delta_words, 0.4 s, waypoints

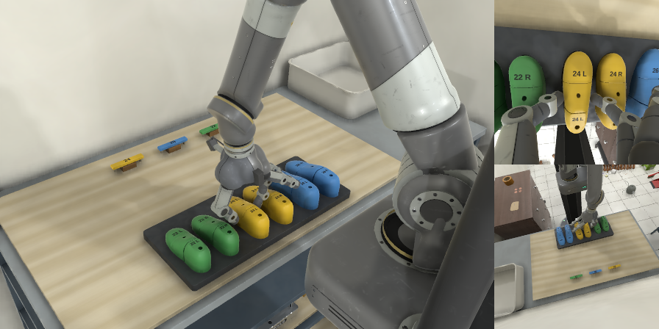R 21 715 815, 10 99 11, 76 -15 63, 47, tips 0 -35 175, 30 126 155, 0 36 178, -30 126 155. Base. Camera 781, 2 59 81, 100 -3 0

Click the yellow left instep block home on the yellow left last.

R left 4 up 56 away 6 open 42t500474500i500499501m500523500r500499501 B500500500
